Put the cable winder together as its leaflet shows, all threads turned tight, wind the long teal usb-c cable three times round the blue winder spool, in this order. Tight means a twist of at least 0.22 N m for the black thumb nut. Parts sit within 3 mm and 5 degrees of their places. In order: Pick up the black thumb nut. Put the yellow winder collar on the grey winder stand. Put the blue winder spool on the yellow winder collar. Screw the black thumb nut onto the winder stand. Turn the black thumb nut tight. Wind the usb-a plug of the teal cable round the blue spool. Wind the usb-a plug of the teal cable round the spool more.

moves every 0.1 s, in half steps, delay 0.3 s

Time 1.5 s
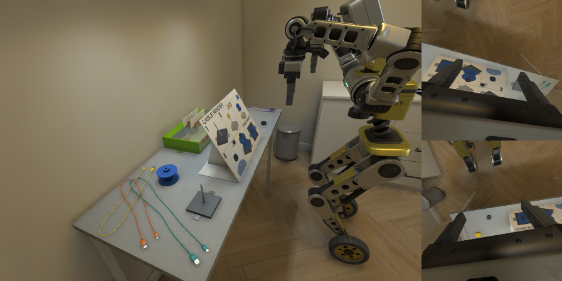C529 R614558502500600500461500408110e655516560 L563564425500600500462500408110e625526393

hold
R500494500 L500494500
R500482500e500482500 L500482500e500482500
R500466500e500464500 L500466500e500464500
R500454500e500456500 L500454500e500456500
R500448500e501456498 L500448500e501456504
R500454500e500458498 L500452500e500458502
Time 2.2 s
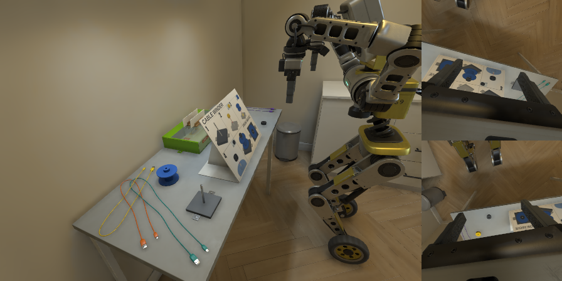C529 R614555502500600500461500408110e655515560 L563560425500600500462500408110e625525393

R500460500e500460500 L500460500e500460500
R500464500e500460500 L500464500e500460498
R500468500e499460502 L500470500e501462496
R500482500e499472504 L500482500e501474496
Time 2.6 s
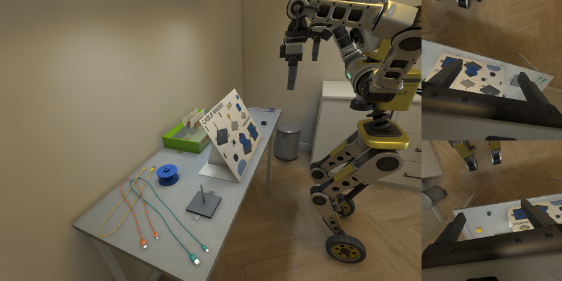C529 R614544502500600500462500408110e655505560 L563550425500600500462500408110e625515394

hold
hold
hold
hold
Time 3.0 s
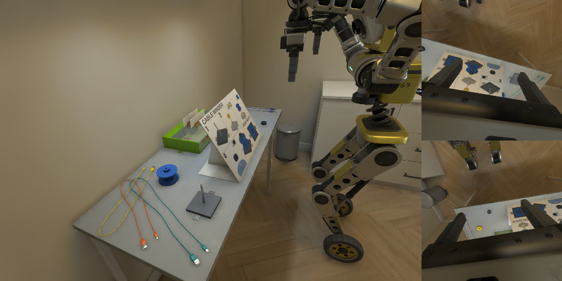C529 R614539502500600500461500408110e655497560 L563544425500600500462500408110e625507393

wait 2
L498502499502500501500
L496506499505500503500
L491512498507500504500
L487516499510498506500
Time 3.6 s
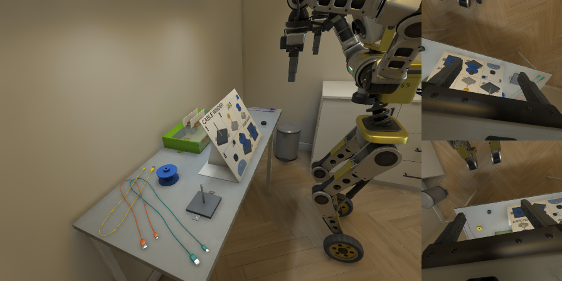C529 R614539502500600500461500408110e655497560 L563544425500600500462500408110e625507393

L485518499512498507500e506514482
L484522500517498510500e509518477
L480526503519500512500e506528472
L477530505522500513500e503534469
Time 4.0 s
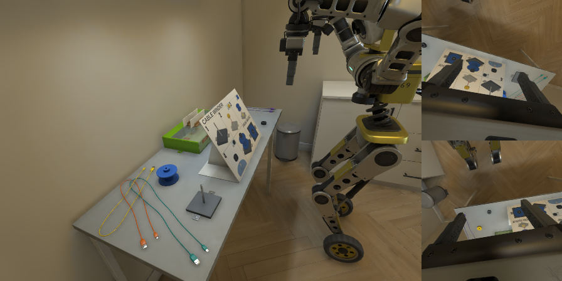C529 R614539502500600500461500408110e655497560 L561547425497600505462504407110e626510390

L474532510526498514500e503540469
L472534519528500516500e502546467
L471534525531500517500e501552467
L469532534533500519500e499556467
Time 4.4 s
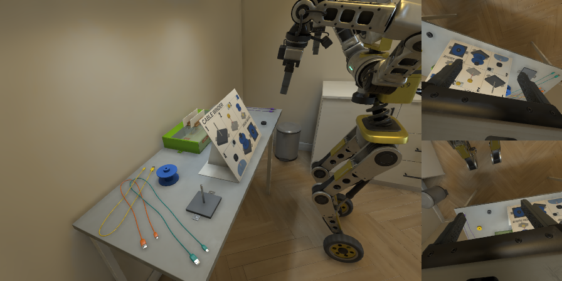C529 R614539502500600500461500408110e655497560 L557553425488597519462513408110e627515384

L470530546535502518500e491562471
L470526558539502520500e490568474
L473518570542504521500e486576477
L478508581544504523500e480578484
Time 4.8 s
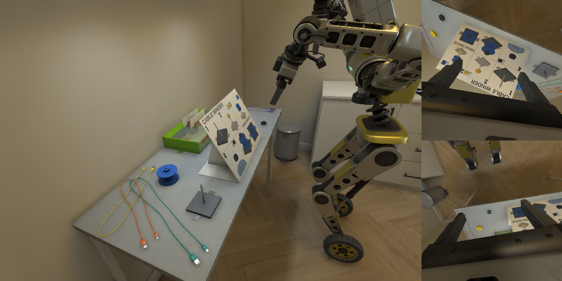C529 R614539502500600500461500408110e655497560 L550560431475588541460529413110e627527377

L481500593547506524500e475578491
L480492597547506526500e467582499
L475488594542504531500e463582509
R500500500 L466490590536502541500e457580516
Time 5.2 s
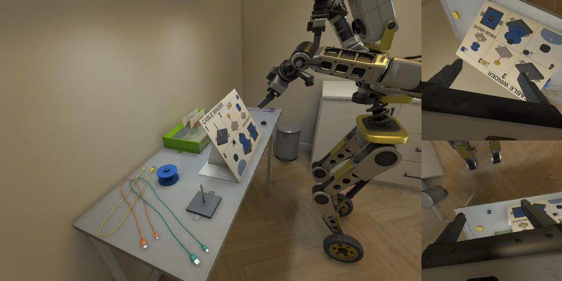C529 R614539502500600500461500408110e655497560 L544564446464565567451548427110e624543372

L460492585530500548500e453578527
L463488587523498556500e451574536
L474478590522496561500e447568547
L490462589526498558500e449558553
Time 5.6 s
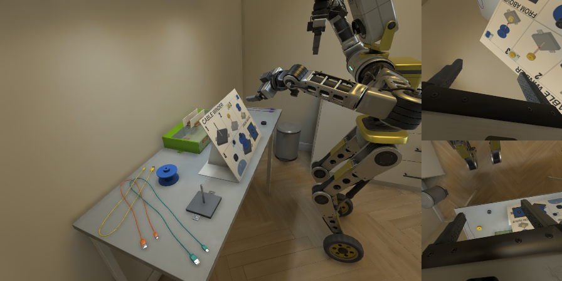C529 R614539502500600500462500408110e655497560 L539562467455531584436554446110e615561374

L503444582530500550500e453544552
L510432568534502541500e455532554
L521424557536508533500e459522553
L533422552535516527500e462514550
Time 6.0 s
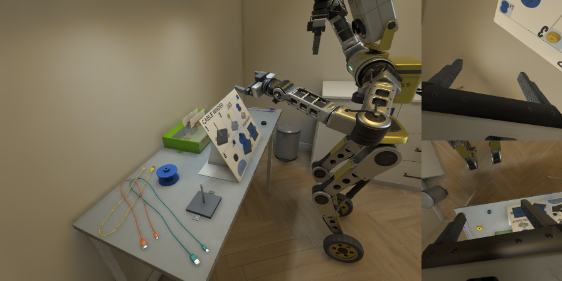C529 R614539502500600500461500408110e655497560 L533557487449493586417531454110e604576384

L547422553533524525500e463506552
L565430557529532526500e463500554
L582440559523538528500e464494556
L598454561515544529500e466490555
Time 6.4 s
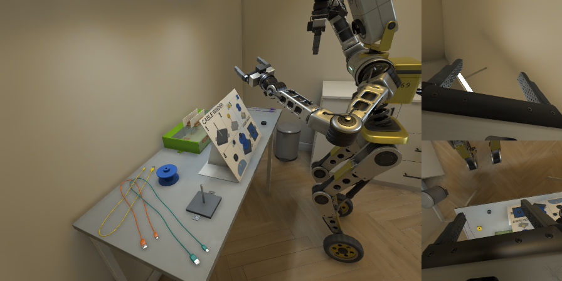C529 R614539502500600500461500408110e655497560 L538541501461458582408518466110e594582395

L611468562507550531500e466482557
L619486561499554533500e469480559
L625506559489554533500e472476558
L624526557480552536500e476472555
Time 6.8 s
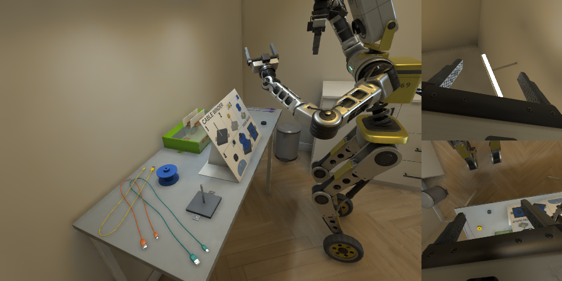C529 R614539502500600500461500408110e655497560 L555527514496439579400501496110e586581408

L621544550471552535500e478468556
L611562544462548538500e482466554
L599576538456542539500e485464557
L585588531451536538500e488462554
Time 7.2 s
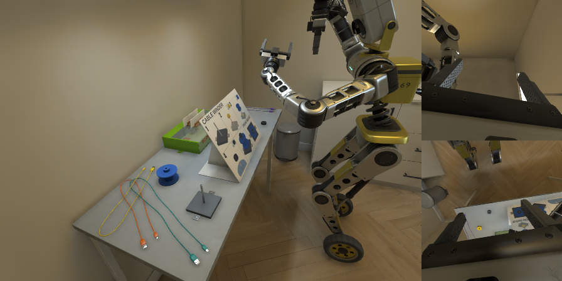C529 R614539502500600500461500408110e655497560 L583528528543450575410478537110e580576421

L567596523446530539500e491462551
L547600516444522542500e494460546
L527600510443516544500e498458544
L510596506443508544500e500460543
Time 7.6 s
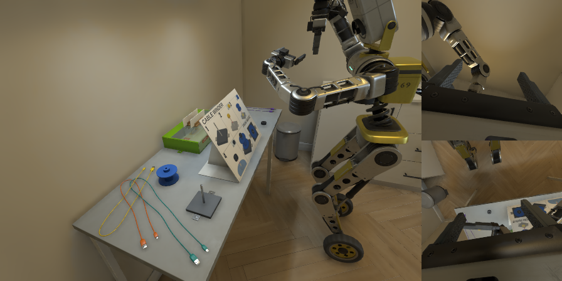C529 R614539502500600500461500408110e655497560 L605544537576490564436474572110e576568433

L494588501444502544500e502462545
L481580496449496545500e505460538
L470570495453490544500e506460536
L461560493455486543500e508466533
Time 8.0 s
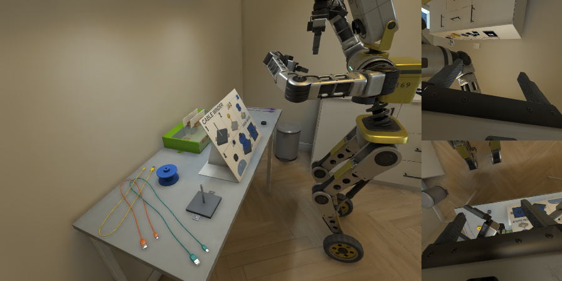C529 R614539502500600500461500408110e655497560 L612566539578541547452492587110e575560443

L455548490461484542500e508468535
L453538491464484541500e510470526
L451528491470482538500e510472526
L453518491474482537500e510476524
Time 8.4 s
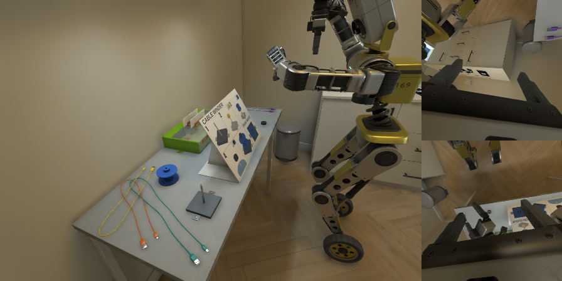C529 R614539502500600500461500408110e655497560 L606582538556578528446509584110e577552451

L455512490479482534500e509478521
L461506491482484529500e508482519
L465502492486486526500
L470498495489488523500
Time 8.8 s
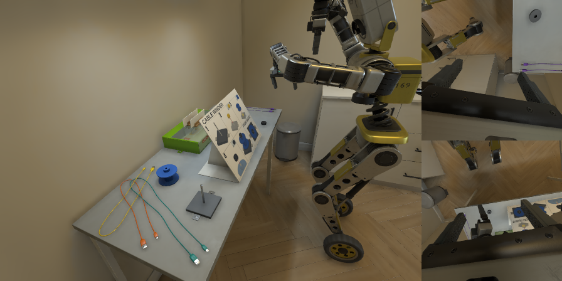C529 R614539502500600500461500408110e655497560 L595588536527595513432510573110e579546457

L476498495491490516500
L483498498494492512500e504496507
L489500498496496509500e501502506
L496500499
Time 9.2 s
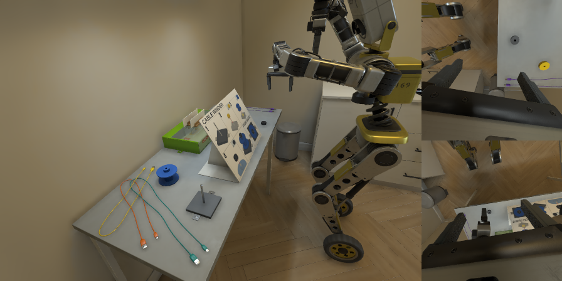C529 R614539502500600500461500408110e655497560 L587589534507600503423503564110e581541460

hold
hold
L491526504500496500460
L479554509500490500460
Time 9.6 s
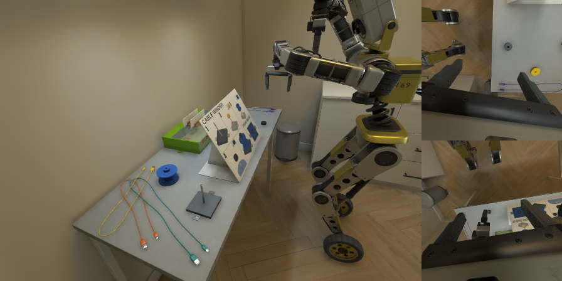C529 R614539502500600500461500408110e655497560 L584589533500600500421500561110e581541462

L470578513500486500460
L465592518502484500478
L465600518500482500500
L465600516500482500500
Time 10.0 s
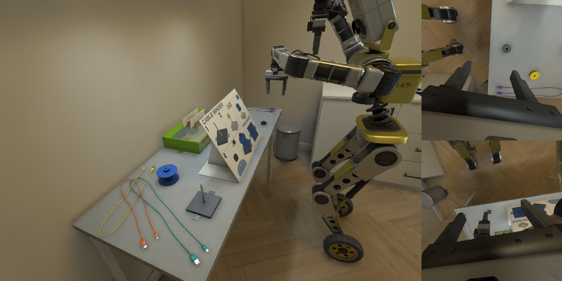C529 R614539502500600500461500408110e655497560 L581597535500600500418500557069e581544462

L463598517502482500500
L465594518502482500500
L475576514500488502500
L485552508500494502500
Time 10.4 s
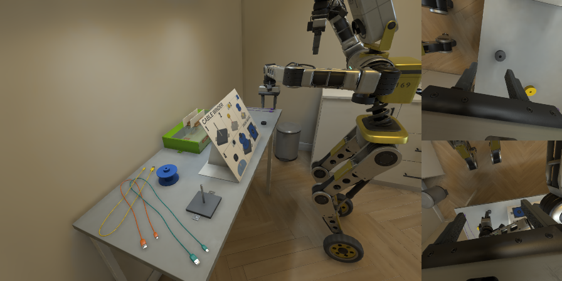C529 R614539502500600500461500408110e655497560 L573619539500600500411500545055e580555467

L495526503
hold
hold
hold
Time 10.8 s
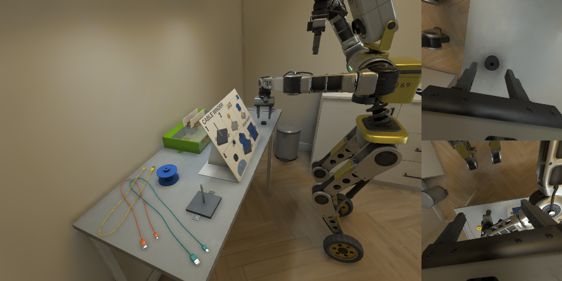C529 R614539502500600500461500408110e655497560 L569634541500600500407500538055e582564471

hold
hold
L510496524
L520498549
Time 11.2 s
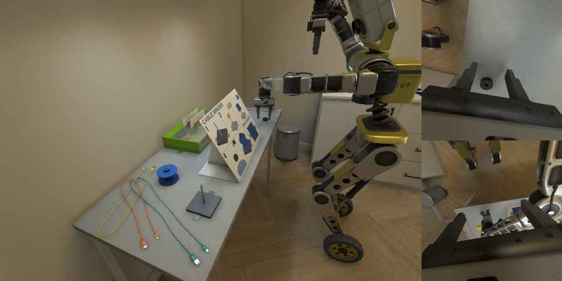C529 R614539502500600500461500408110e655497560 L569634541500600500407500538055e583565471

L528514559
L525530556
L514542536
L505542513
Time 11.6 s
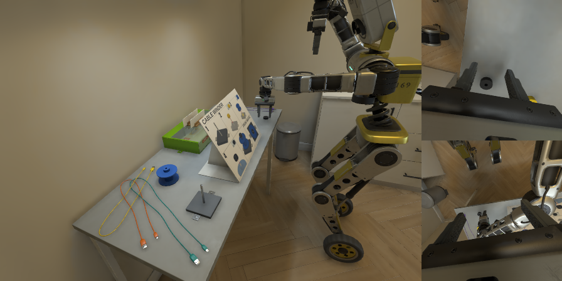C529 R614539502500600500461500408110e655497560 L571634548500600500407500538055e585565477

L500526500
hold
hold
hold
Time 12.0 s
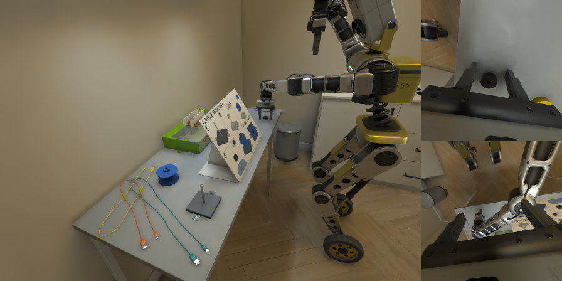C529 R614539502500600500461500408110e655497560 L574642554500600500407500538055e593571486

L500480500
L501462504
L505454513
L509460522
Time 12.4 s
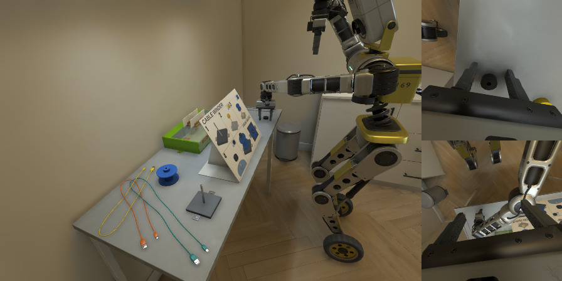C529 R614539502500600500461500408110e655497560 L574642554500600500407500538055e593571486

L512498524
L509536521
L505548511
L501538504
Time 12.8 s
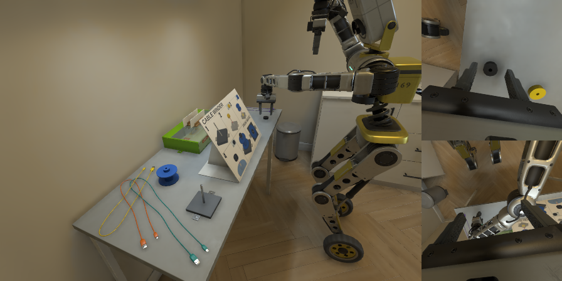C529 R614539502500600500461500408110e655497560 L575633558500600501407500538055e593567488

L500520500
hold
L500500500
hold
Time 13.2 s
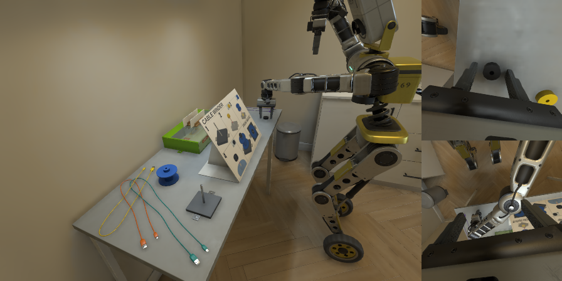C529 R614539502500600500461500408110e655497560 L576642560500600500407500538055e599572492

L500500500500500500460
L500500500500500500460
L500500500500500500460
L500500500500500500490
L500496500500500500490
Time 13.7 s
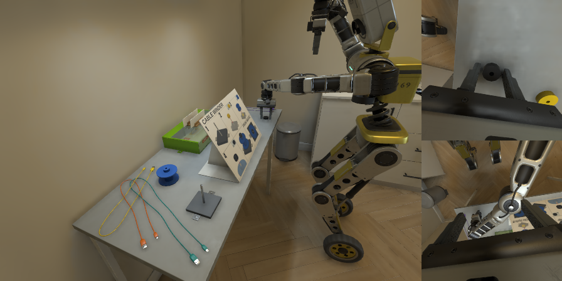C529 R614539502500600500461500408110e655497560 L576642560500600500407500538032e599572492

L500472500500500500490
L499446494
L494428475
L491418453
L488416439
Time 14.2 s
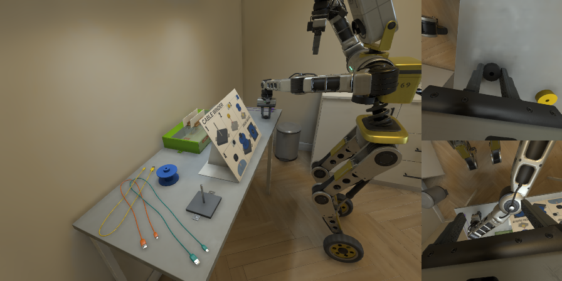C529 R614539502500600500461500408110e655497560 L576640560500600500408500538032e598571492

L487422435
L490440447
L494460464
L498480482
